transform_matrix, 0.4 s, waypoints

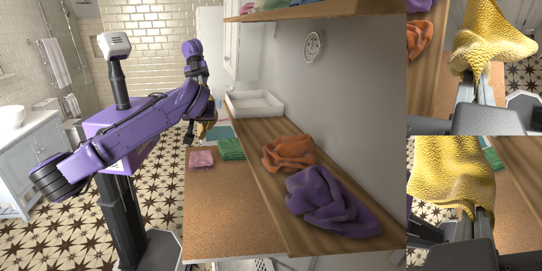R 443 -171 1373, -4 80 -60, 100 6 1, 7. L 398 17 1408, 29 -67 -69, -96 -15 -25, 8. Base. Camera 573 -786 1647, -18 86 -47, 98 19 -3
right matrix: -0.042 0.998 -0.044 0.443 0.597 0.061 0.800 -0.171 0.801 0.007 -0.599 1.373; gripper: 0.007
left matrix: -0.065 -0.956 0.287 0.398 -0.730 -0.150 -0.667 0.017 0.680 -0.253 -0.688 1.408; gripper: 0.008
base: 0.000 0.000 0.000

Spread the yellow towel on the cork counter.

right matrix: -0.063 0.997 -0.050 0.446 0.759 0.080 0.647 -0.195 0.649 0.003 -0.761 1.408; gripper: 0.004
left matrix: -0.060 -0.968 0.243 0.400 -0.704 -0.132 -0.698 0.012 0.708 -0.213 -0.673 1.394; gripper: 0.005
